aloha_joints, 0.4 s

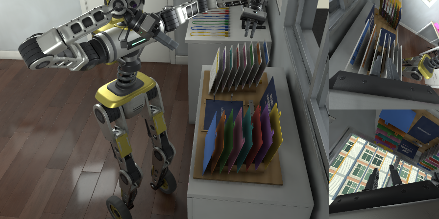R joints 141 51 -94 116 103 -62 -3, 419 -91 1350, 66 47 -58, -75 39 -54, 30. L joints 113 109 -98 82 -46 98 -61, 293 512 1123, 36 -71 -60, -75 -61 26, 16. Torso joints 468. Base. Camera 1175 -778 1894, -60 51 -62, 67 74 -5
[1.979, 1.907, -1.708, 1.429, -0.804, 1.717, -1.063, 0.15, 2.457, 0.894, -1.645, 2.030, 1.801, -1.080, -0.045, 0.28, 0.468, 0.000, 0.000, 0.000]

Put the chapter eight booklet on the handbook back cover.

[1.942, 1.969, -1.807, 1.493, -0.799, 1.616, -1.150, 0.15, 2.392, 0.896, -1.659, 2.142, 1.604, -0.910, 0.014, 0.28, 0.468, 0.000, 0.000, 0.000]
